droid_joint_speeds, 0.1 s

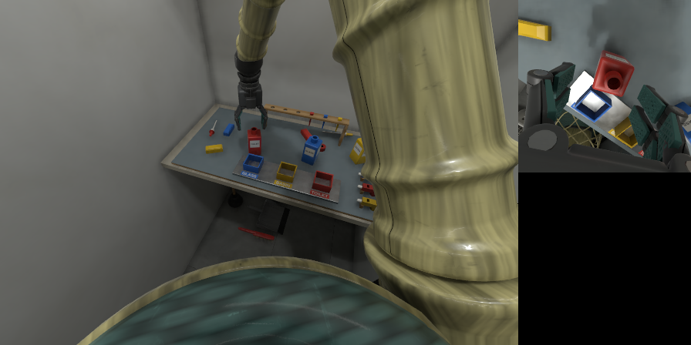R joints 142 -8 2 98 7 -44 9, 772 -134 170, -1 0 -100, -12 -99 0, 82. Torso joints 658. Camera 127 -18 643, 63 -15 -76, -22 -97 0

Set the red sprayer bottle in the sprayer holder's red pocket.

[0.00, -0.01, 0.01, 0.01, 0.00, 0.02, 0.01, 0.27, -0.001]
